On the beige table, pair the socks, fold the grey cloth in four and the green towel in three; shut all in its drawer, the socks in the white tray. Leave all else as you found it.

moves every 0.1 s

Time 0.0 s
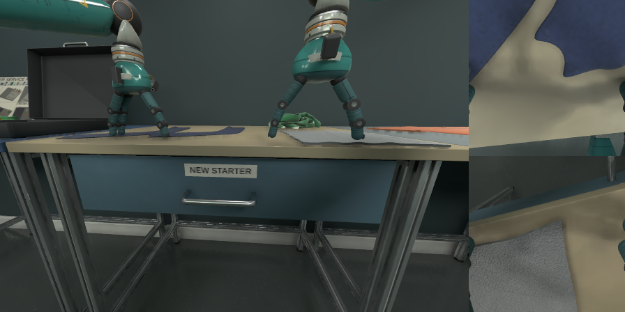C515 R536508325500600500404500527126t500425646i512574647m488574647e597459284 L440509349500600500596500471126t500575645i512426647m488426647e383462301 E516514

hold
R500498500 L500498500
R500494500e499501500 L500494500e500498500
R500487500e498500500 L500487500e500494500
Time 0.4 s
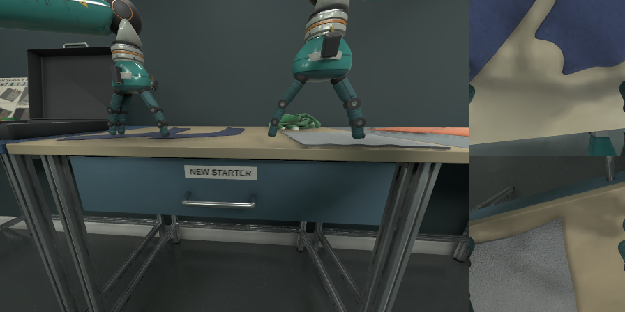C515 R536508325500600500404500528126t500425646i512574647m488574647e597461284 L440509349500600500596500471126t500575645i512426647m488426647e383463301 E516514

R500482500e497494499 L500483500e501489500
R500479500e497488499 L500479500500500500500e501485500
R500474501501500500500e496486499 L500474500e502485500
R500473500e496485499 L500472500501500500500e502484500
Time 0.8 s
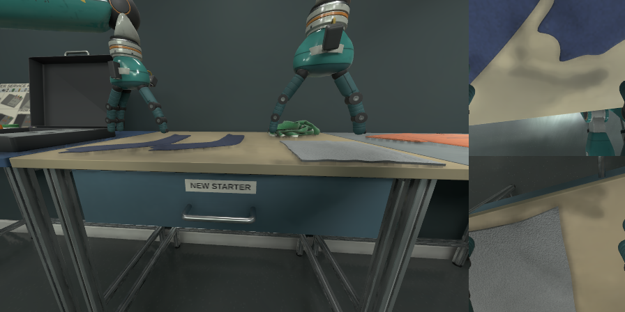C515 R536505324499600500404499528126t500425646i512574647m488574647e596465283 L440506348501600501596500471126t500575645i512426647m488426647e383465301 E516514

R499477500e497483498 L500477500e501483500
R500481499e497484498 L500481500e501484500
R500479500e497482498 L500480500e502483500
R500481500e497483498 L500481500e501484499
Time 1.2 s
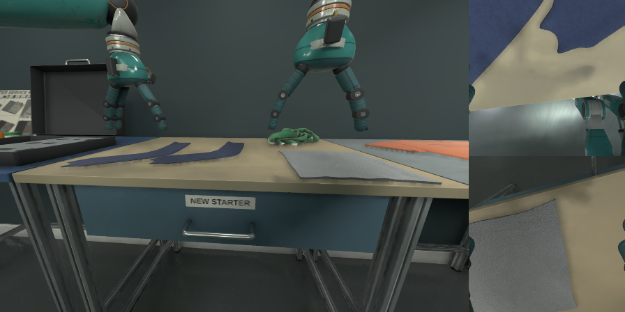C515 R535504323500600500404499528126t500425646i512574647m488574647e594465281 L440505347500600501596500471126t500575645i512426647m488426647e383466300 E516514

R500482500501500499500e497484497 L500482500e501484499
R500479500e497481496 L500480500e501481498
R500478500e497479495 L500478500e501479498
R500478500e497478495 L500477500e501479497
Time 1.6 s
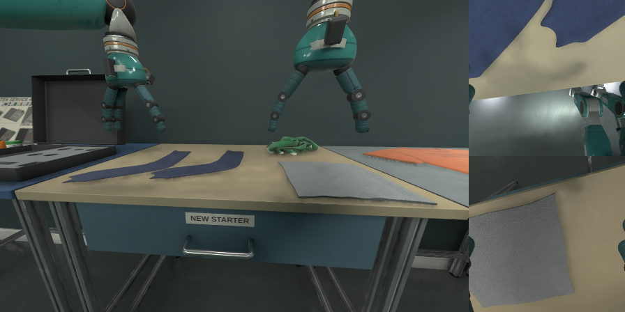C515 R535505322500600501404500528126t500425646i512574647m488574647e592467278 L439506346501600501596500471126t500575645i512426647m488426647e384468298 E516514

R500478500e496479495 L500478500501500500500e501480497
R500478500e496479494 L500478500e501480497
R500480500e496480493 L500481500e502480496
R499480500501500500500e495479492 L500480500e502479496
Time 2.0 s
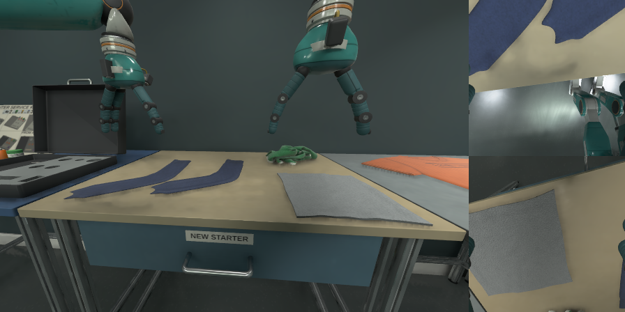C515 R535506321500600501404500528126t500425646i512574647m488574647e590468274 L439508345501600502596500471126t500575645i512426647m488426647e384470295 E516514

R499480500e494479491 L500480499e503480495
R500480500e493478490 L499480499e503479495
R500482500e491480489 L500483500e504480494
R500486500499500500500e490483488 L500486500e506482494
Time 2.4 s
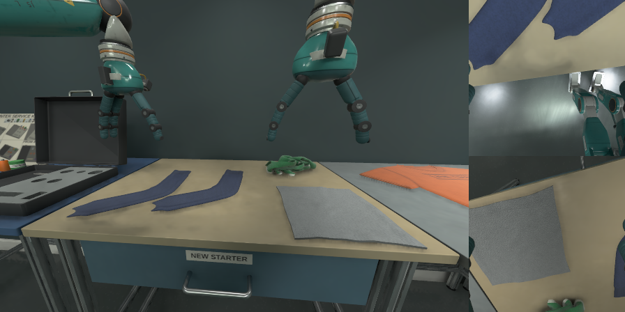C515 R534510320500600502404500528126t500425646i512574647m488574647e586471269 L439511343501600502596500471126t500575645i512426647m488426647e386473292 E516514

R500492500e488486487 L500493500499500500500e506485493
R500501500499500501500e491497492 L500500501498500500500e506492496
R500504501499500501500e496504497 L500503501
L500505500
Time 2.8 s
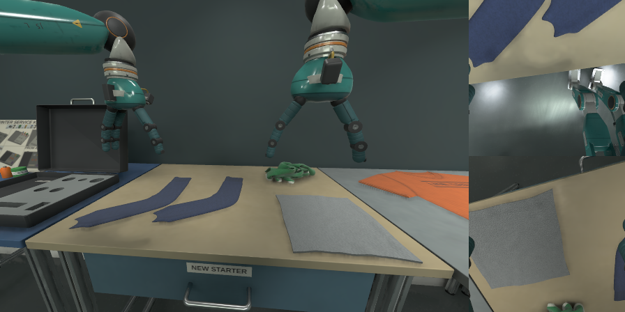C515 R534518319499600499404499528126t500425646i512574647m488574647e582475265 L439519343500600499596500471126t500575645i512426647m488426647e388475290 E516514

hold
hold
R500498499 L500497499500500500500
B501501501
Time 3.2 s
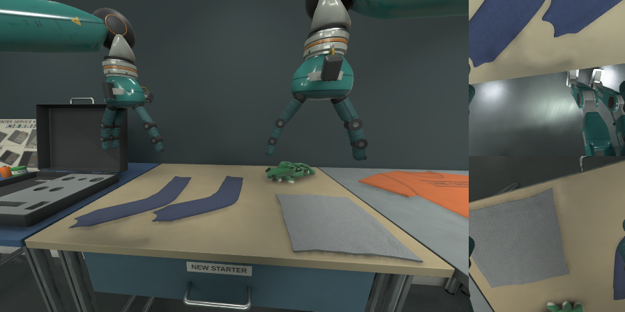C515 R534516319499600500404499527126t500425646i512574647m488574647e583475266 L439517343500600500596500471126t500575645i512426647m488426647e388475290 E516514

B508504503
B518509507
B528514511
B537519515
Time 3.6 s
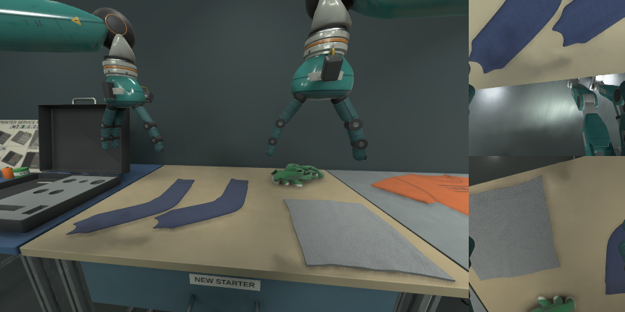C515 R534516319499600500404499528126t500425646i512574647m488574647e583476263 L439517343500600500596500471126t500575645i512426647m488426647e388475289 E516514

B545523519
B551526522
B555528523
B557530524
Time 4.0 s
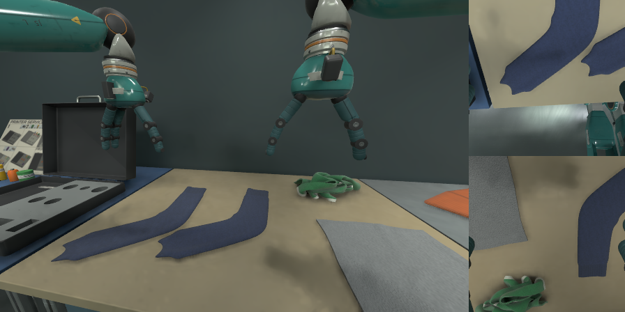C515 R534516319499600500404499528126t500425646i512574647m488574647e584475261 L439517343500600500596500471126t500575645i512426647m488426647e389475287 E516514

B557530524
L499500500 B556529523
B553528522
B547525520
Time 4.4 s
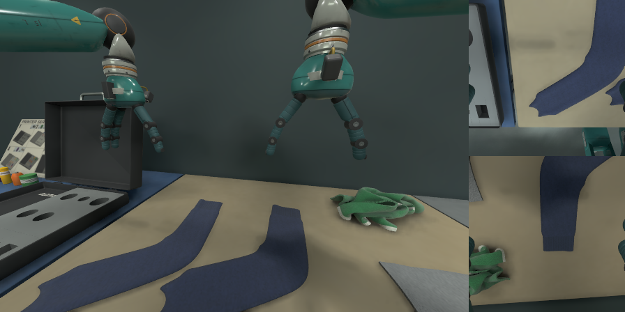C515 R534516319499600500404499528126t500425646i512574647m488574647e584475261 L439517343500600500596500471126t500575645i512426647m488426647e389475287 E516514

R500499499 B540521517
B533517514
B524512510
B514507506
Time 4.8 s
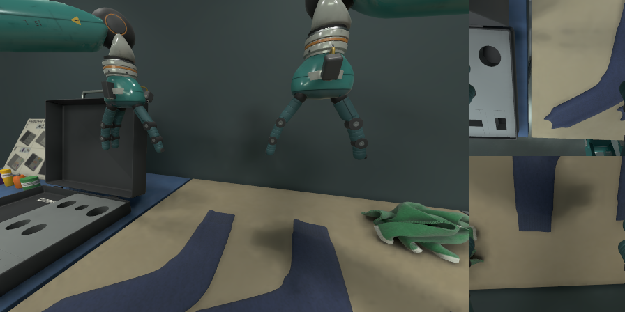C515 R534516319499600500404500528126t500425646i512574647m488574647e583475264 L439518343501600500596499471126t500575645i512426647m488426647e388475289 E516514

hold
hold
hold
hold
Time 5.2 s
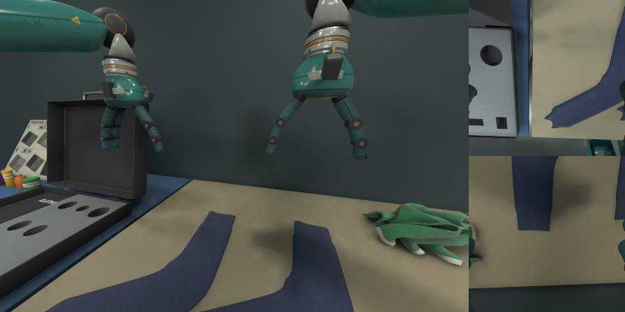C515 R534516319499600500404499528126t500425646i512574647m488574647e583475266 L439517343500600500596500471126t500575645i512426647m488426647e388475290 E516514

hold
hold
hold
hold
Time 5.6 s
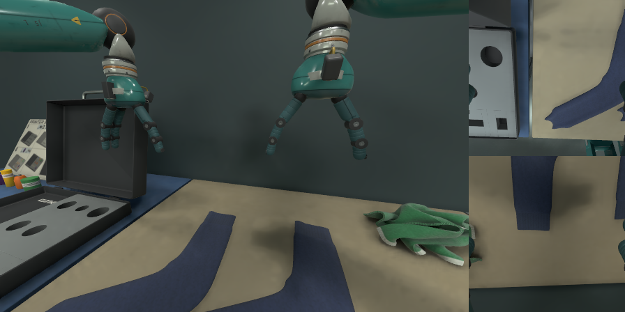C515 R534516319499600500404499528126t500425646i512574647m488574647e583475265 L439517343500600500596500471126t500575645i512426647m488426647e388475290 E516514

hold
hold
E500505
E499526
E499558
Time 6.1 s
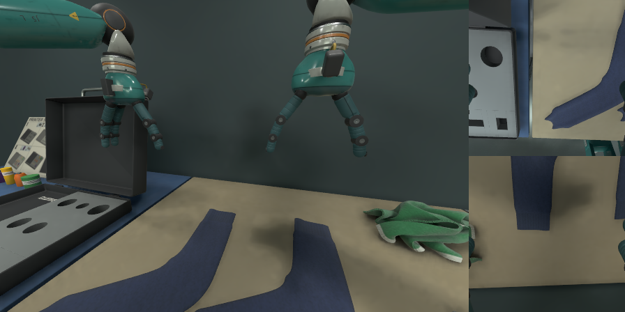C516 R534515319499600500404499527126t500425646i512574647m488574647e583475265 L438517343500600500596500472126t500575645i512426647m488426647e388474290 E516516

E498591
E497612
E497615
E497599
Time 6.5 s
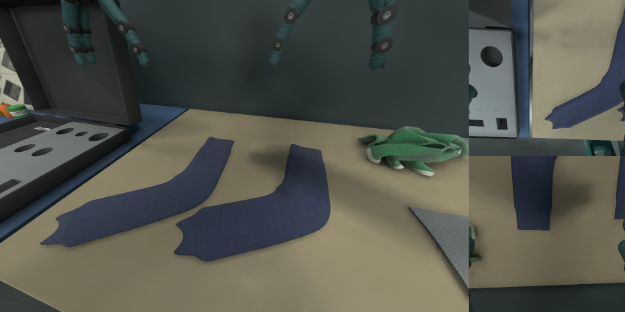C541 R533505322499600500404499526126t500425646i512574647m488574647e582465268 L437507344500600500596500473126t500575645i512426647m488426647e387465291 E515541

E498567
hold
hold
hold
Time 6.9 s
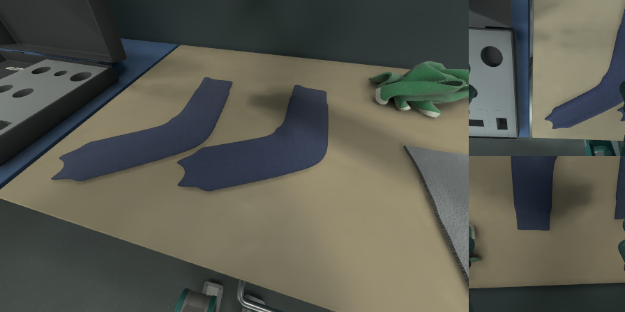C554 R532501325499600500403499526126t500425646i512574647m488574647e582460272 L436502347500600500596500473126t500575645i512426647m488426647e386460293 E515554

hold
hold
hold
R502507502500492500500t500501500i500499500m500499500e503495499 L506504492500498500500t500498500i500502500m500502500
R505514505500483500500t500510500i500490500m500490500e504495498 L513509484500496500500t500490500i500510500m500510500
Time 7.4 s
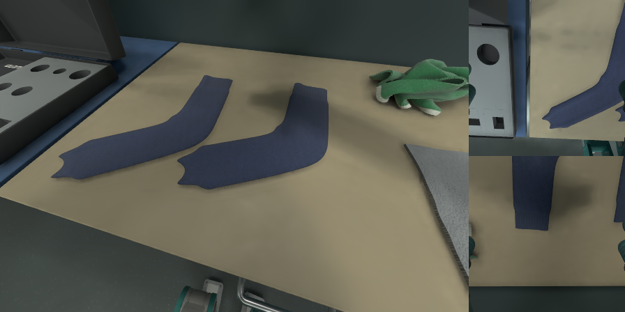C554 R533503325500600500402500518126t500426646i512572647m488572647e582459272 L438503344500600500597500475126t500573646i512428647m488428647e386460292 E515554

R508519506500476500500t500512500i500488500m500488500 L520513476500495500500t500488500i500512500m500512500
R508522507500471500500t500510499i500489499m500489499 L525515470500493500500t500489500i500511500m500511500
R509525508500469500500t500508499i500490499m500490499 L527519466500492500500t500492500i500511500m500511500
R509525509500469500500t500506500i500489500m500489500 L529519465500492500500t500494500i500511500m500511500
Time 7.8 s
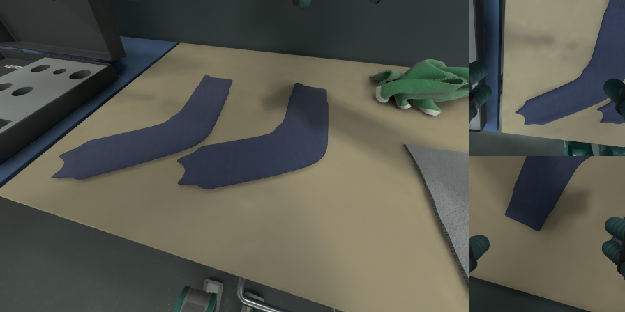C554 R537513329499600500403499475099t500440645i512557646m488557646e583462271 L449510331500600501599500486099t500559646i512443647m488443647e385463292 E515554

R509525509500469499500t500506500i500488500m500488500 L529519464499492500500t500495500i500511500m500511500
R508525509500468499500t500506500i500488500m500488500 L530519464499492500500t500494500i500511500m500511500
R509524508500468500500t500507500i500488500m500488500 L529519464499492500500t500493500i500511500m500511500
R509524508501469500500t500508500i500488500m500488500 L529519464500492500500t500492500i500511500m500511500
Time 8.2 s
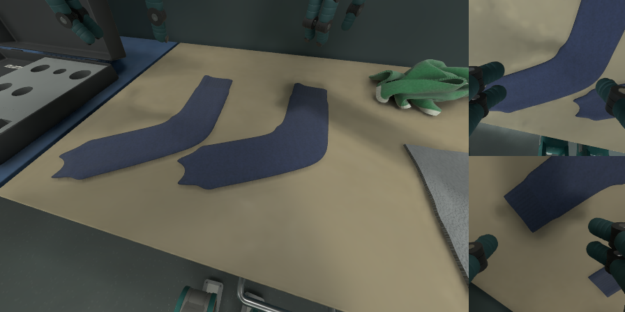C554 R541524332500600499426499433077t500448646i512542647m488542647e583467271 L461519315500600500600500498078t500552646i512457647m488457647e389469294 E515554

R509525508501469500500t500509500i500488500m500488500 L529519464500492500500t500491500i500512500m500512500
R508524509500469500500t500509500i500488500m500488500 L529520464499492499500t500491500i500512500m500512500
R507521508500473500500t500509500i500488500m500488500 L529520464499491499500t500491500i500512500m500512500
R506516505501480500500t500509500i500495500m500495500 L529519465500491500500t500491500i500507500m500507500
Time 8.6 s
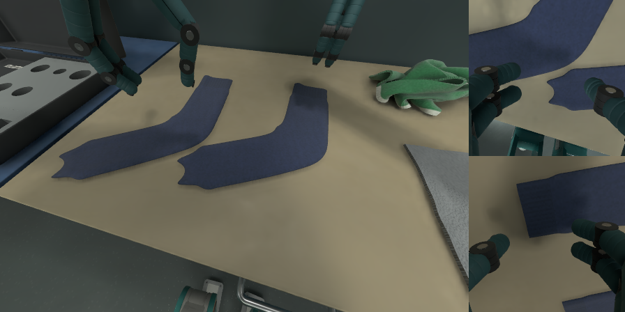C554 R544534336500600499460499408052t500459646i512528647m488528647e581471271 L474527299500600500599500511053t500541646i512471647m488471647e398478297 E515554

R504508503501489500500t500512500i500495500m500495500 L529518465500492500500t500489500i500506500m500506500
Rt500512500i500497500m500497500 L527516467500493500500t500488500i500504500m500504500e529509510
R499500500t500508500i500499500m500499500 L521514473500494500500t500495499i500502499m500502499e525504509
R499500500500500500500t500505499i500494499m500494499 L516511480500495500500t500494498i500506498m500506498e519507505
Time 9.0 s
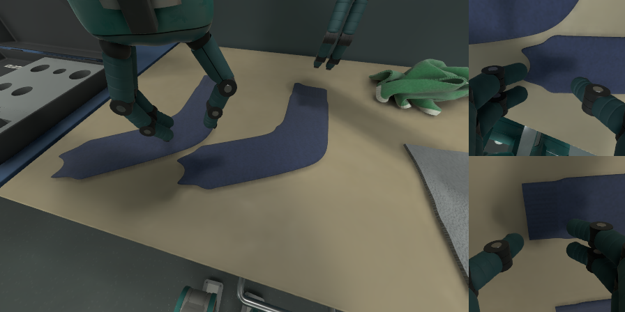C554 R544535336500600500466500406037t500471646i512525647m488525647e581472271 L484534286500600500598500520037t500530646i512475646m488475646e411483302 E515554

Rt500503500i500499500m500499500 L509506489t500495500i500501500m500501500
Rt500505499i500497499m500497499 Lt500495499i500502500m500502500
Rt500511497i500493498m500493498 Lt500491498i500506499m500506499
Rt500501500i500501500m500501500 Lt500499500i500499500m500499500
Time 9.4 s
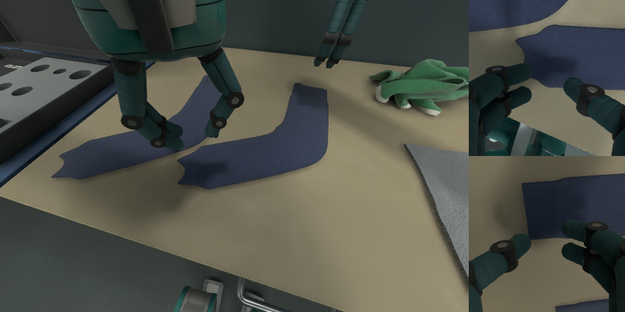C554 R544535336500600500466500406023t500479644i512519645m488519645e581472271 L486535284500600500598500522025t500522644i512480646m488480646e414485302 E515554

R500502500i500503501m500503501 L500502500
R501509500500499500500 L499509500i500496501m500496501
R501517500 L498517501
R501524500500498500500 L498524501500501500500
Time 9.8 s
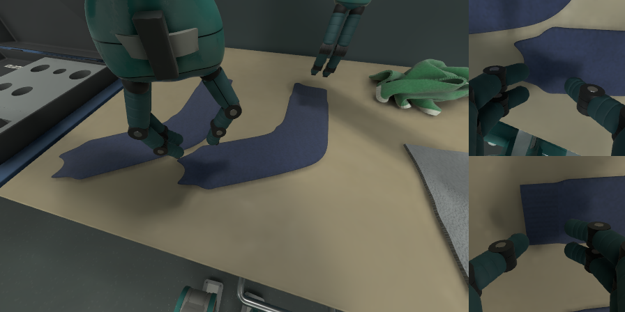C554 R545540336500600500467500406031t500475645i512523646m488523646e580474271 L486540284500600500598500522031t500525645i512476647m488476647e413487301 E515554

R501526501 L498526501
R501523501 L499523501
R500519500500499500500 L499519501
R500517500 L499517500
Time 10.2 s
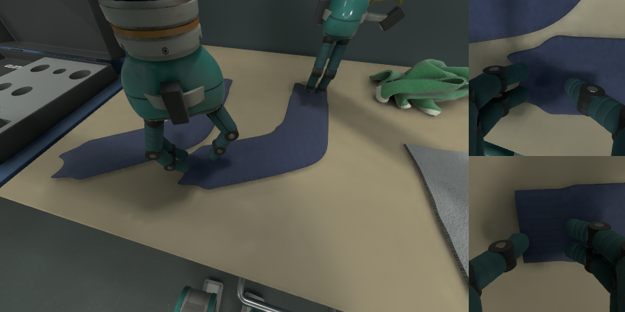C554 R545550336500600500469500405031t500475645i512523646m488523646e578479270 L485550285500600500598500521031t500525645i512476647m488476647e411492298 E515554

R500515500t500503500i500496500m500496500 L500515499t500497500i500504500m500504500
R499509499t500504500 L502509500t500496500i500505500m500505500
R499503498t500504500i500495500m500495500 L502506500
R500501497t500504500i500495500m500495500 L502506501t500497500i500504500m500504500
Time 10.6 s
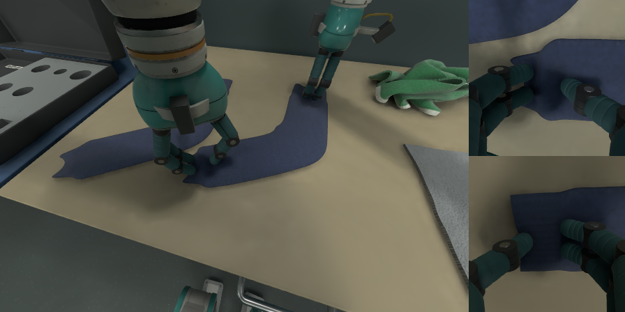C554 R545553336500600500469500405023t500479645i512519646m488519646e578482270 L486552285500600500598500521023t500521645i512481646m488481646e412494298 E515554

R500501497t500504500i500496500m500496500 L502506501t500497501i500504501m500504501
R499501497t500504500i500496500m500496500 L503506500t500497501i500504501m500504501
R499501497t500504500i500496500m500496500 L503506500t500497501i500504501m500504501
R499501497t500504500i500496500m500496500 L502506501t500497501i500504501m500504501
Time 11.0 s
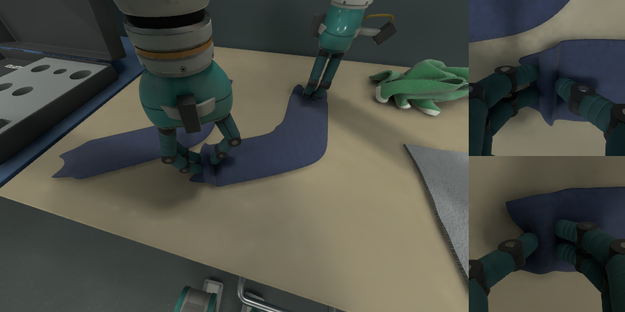C554 R544553334500600500469500405012t500484645i512514646m488514646e579482269 L487552285500600500598500521012t500515645i512486646m488486646e413494298 E515554

R500501497t500504501i500496501m500496501 L502506501t500497501i500504500m500504500
R500501497t500504501i500496501m500496501 L503506501t500497501i500504500m500504500
R500501497t500504500i500496500m500496500 L502506501t500497501i500504501m500504501
R500501497t500505500i500495500m500495500 L502506500t500497501i500504501m500504501
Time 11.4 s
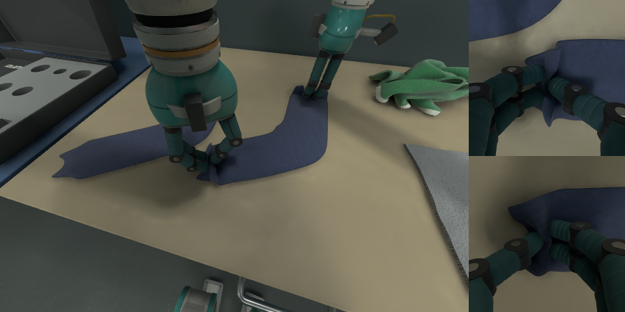C554 R544553333500600500469500405003t500488646i512509647m488509647e580482269 L489551285500600500598500521001t500510645i512491646m488491646e414494299 E515554

R500502497t500505500i500495500m500495500 L502506500t500497501i500504501m500504501
Rt500505500i500495500m500495500 L501506500t500497501i500504500m500504500
Rt500506500i500495500m500494500 L500506500t500496501i500500501m500505500
R500502500t500501499i500494499m500494499 Lt500497499i500503499m500503499
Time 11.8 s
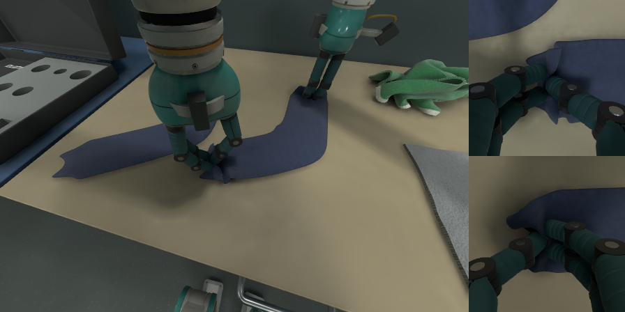C554 R544552332500600500469500405000t500491647i512505648m488506648e581482269 L490551286500600501598500521000t500507646i512492647m488493647e415494299 E515554

Rt500510495i500492496m500492496 Lt500489494i500511495m500510495
Rt500519490i500485492m500485492 Lt500481489i500518492m500517492
Rt500526486i500481490m500481490 Lt500478488i500519491m500519491
hold
Rt500524487i500482491m500482491
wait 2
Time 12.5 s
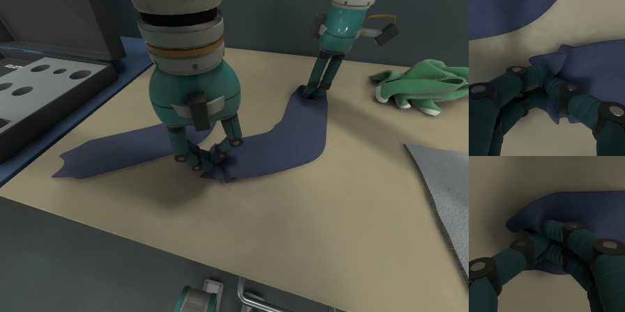C554 R544553332500600500469500405000t500493646i512504647m488503647e581482269 L490551286500600500598499521000t500507645i512494646m488495646e415494299 E515554

R497493499 L496497499
R494483498 L494487497
R491473499 L493476497
R490470498 L492471496
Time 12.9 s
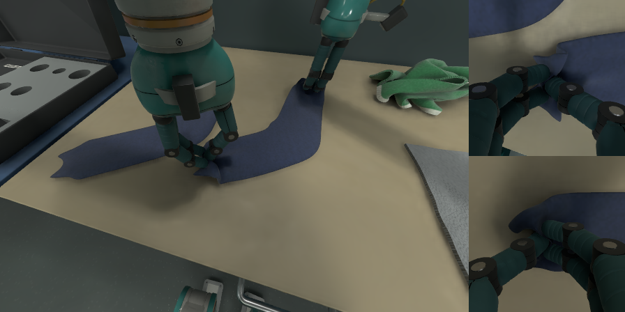C554 R541546332500600500469500405000t500493646i512504647m488503647e582479269 L487546284500600500598500521000t500507645i512494646m488495646e414491299 E515554

R491473497 L493474496
R493480497 L495479497
R496489499 L497488498
R499497500 L499497499
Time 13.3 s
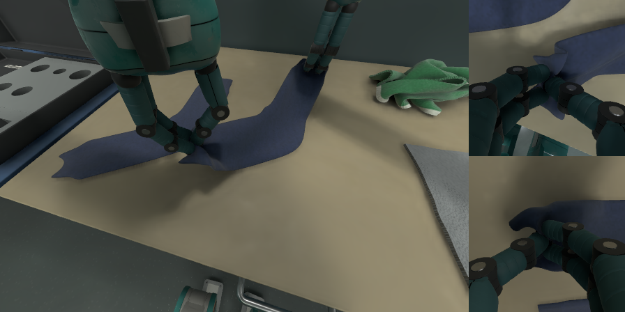C554 R538536331500600500469500405000t500493646i512504647m488503647e582475270 L485537283500600501598500521000t500507645i512494646m488495646e412487301 E515554

hold
hold
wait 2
R500502500
hold
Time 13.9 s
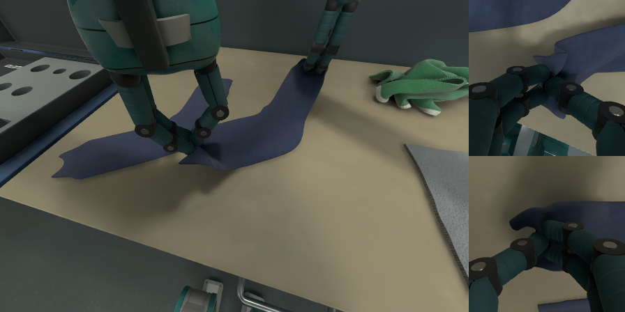C554 R538537331500600500469500405000t500493646i512504647m488503647e582475270 L485537283500600500598500521000t500507645i512494646m488495646e412487301 E515554

hold
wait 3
R490499497500499500500 L492498496498498501500
R478497494500498500500e491496505 L482495491495497503500
R466493492500497499500 L473493487493495504500
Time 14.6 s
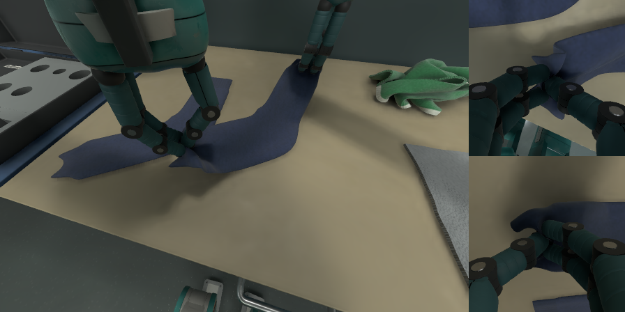C554 R534536330500600500470500405000t500493646i512504647m488503647e580474271 L481536281498600497597503523000t500507645i512494646m488495646e410486300 E515554

R459492492500497499500 L467493484492493505500
R455493492501496500500 L463493484492493506500
R453495493503496500500 L462495486492494507500m500517491
R458500498506497500500 L466500494494495508500
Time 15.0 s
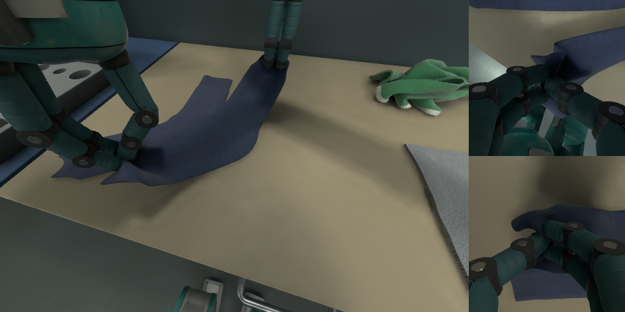C554 R515533327500600502476502403000t500493646i512504647m488503647e569473275 L466533275491598485594514532000t500507645i512494646m488495646e397482296 E515554

R464505504509498499500 L469506501497496508500
R471510510512499499500 L474510508499498508500
R474514513515500499500 L477514512501500508500
R477517515516500499500 L478516516502501508500e494495497
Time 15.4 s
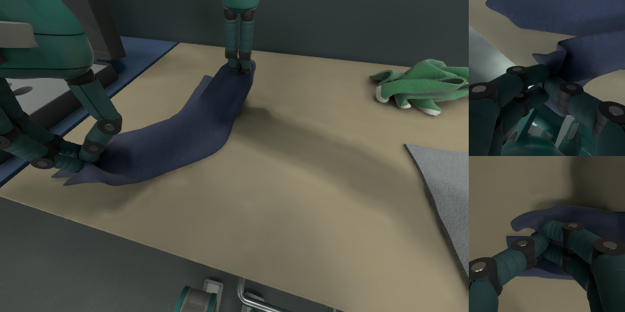C554 R501537331502598520477520405000t500493646i512504647m488503647e560475276 L453537277480596483590525535000t500507645i512494646m488495646e390480292 E515554

R479517516516500499500 L480517517503501508500e496489500
R481516516514500500500 L481516517503501507500e496491500
R482513514512500500500 L483514515502501505500e495496497
R485513512507500500500 L485512513502500503500
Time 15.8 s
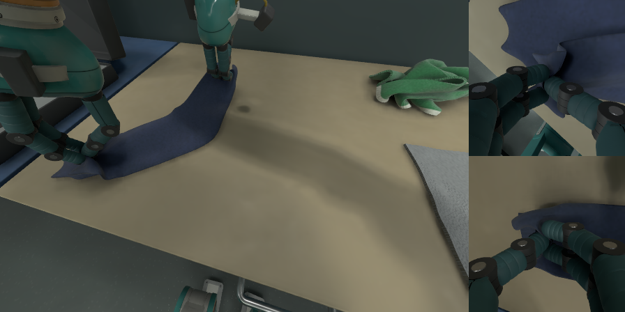C554 R492543338503592539477539411000t500493646i512504647m488503647e553479275 L445544285470594486588533534000t500507645i512494646m488495646e388477292 E515554

R487508512504500500500 L487509512501500502500
R488509510 L488509510
R489507510t500522487i500482491m500483491 L489507509t500479488
R494504508t500513492i500491494m500492494 L492504505t500488493i500509495m500508495
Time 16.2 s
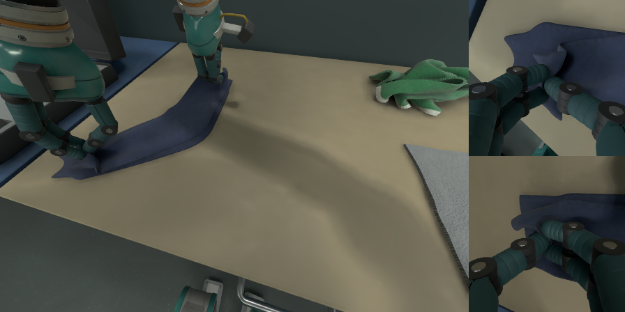C554 R487547343504591542477542412000t500493646i512504647m488503647e544481275 L439548289468594487587535535000t500507645i512494646m488495646e385476289 E515554

R499501505t500495498i500508499m500509499 L495502500t500506499i500493499m500492499
R501500503t500482500i500516500m500520500 L496500498t500518500i500482500m500482500
R501500504t500480501i500520501m500520501 L496500498t500520501i500480501m500480501
R500500504i500516501m500515501 L497500499i500486501
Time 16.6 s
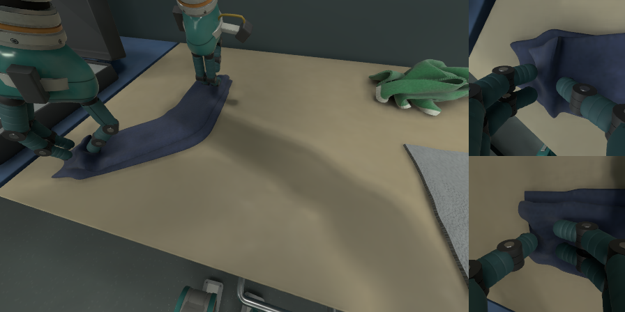C554 R487548345504591542477542412021t500479645i512517646m488519646e542481275 L437548289468594487587535535023t500521645i512480646m488481646e383476288 E515554

R500500504t500494500i500508500m500507500 L497500499t500506500i500494500m500494500
R501500504t500499500m500502500 L497500498t500501500i500499500
R501500503 L497500498
R500500502
